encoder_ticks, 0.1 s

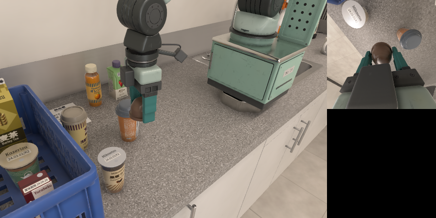R joints -5 44 -1 96 2 40 15, 515 5 167, 0 0 -100, -22 -97 0, 60. Camera 809 387 492, -57 -60 -56, -75 66 5
1994,2551,2032,3143,2068,2500,2223,60

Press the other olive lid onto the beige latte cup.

1981,2632,2033,2987,2066,2575,2229,60
